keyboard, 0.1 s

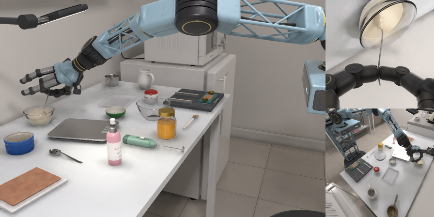R -456 383 1231, -77 62 13, -52 -50 -69, 0, tips 0 -13 157, 30 103 173, 0 7 159, -30 94 176. Camera 492, 0 34 94, 100 0 0

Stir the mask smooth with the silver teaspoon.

> a8 w7
